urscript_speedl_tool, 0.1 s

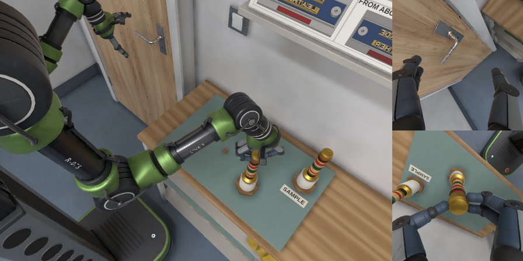R 169 740 392, -1 100 0, -100 -1 7, 27, tips 0 -22 127, 12 22 129, -12 22 129. L -282 658 883, 37 76 54, -3 59 -81, 126, tips 0 75 145, 12 -74 147, -12 -74 147. Base. Camera 1775, -2 83 56, 100 2 0

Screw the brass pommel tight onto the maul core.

speedl(in_tool([0.000, 0.000, 0.000, -0.02, -0.02, 2.08]), a=5) # right
rq_move(230) # right
set_thumb([0.000, 0.000, 0.000]) # right
set_index([0.000, 0.000, 0.000]) # right
set_middle([0.000, 0.000, 0.000]) # right
speedl(in_tool([0.000, 0.000, 0.000, 0.00, 0.00, 0.00]), a=5) # left
rq_move(0) # left
set_thumb([0.000, 0.000, 0.000]) # left
set_index([0.000, 0.000, 0.000]) # left
set_middle([0.000, 0.000, 0.000]) # left
set_base([0.000, 0.000, 0.00])
